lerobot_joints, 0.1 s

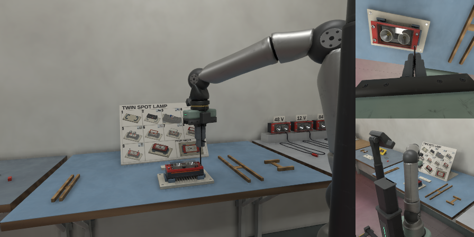R joints -19 5 27 102 -2 74 -150, 343 295 138, 0 0 -100, 28 -96 0, 4. Torso joints 280. Base. Camera -338 483 318, 98 -16 -13, -16 -99 -3
{"j1.pos": -19.1, "j2.pos": 4.9, "j3.pos": 26.8, "j4.pos": 101.8, "j5.pos": -2.3, "j6.pos": 73.9, "j7.pos": -149.8, "grip.pos": 3, "t1.pos": 279.6, "forward.pos": 0.0, "left.pos": 0.0, "turn_left.pos": 0.0}

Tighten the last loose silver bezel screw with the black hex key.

{"j1.pos": -19.1, "j2.pos": 4.9, "j3.pos": 26.8, "j4.pos": 102.0, "j5.pos": -2.3, "j6.pos": 73.7, "j7.pos": -149.8, "grip.pos": 0, "t1.pos": 279.4, "forward.pos": 0.0, "left.pos": -0.1, "turn_left.pos": 0.0}
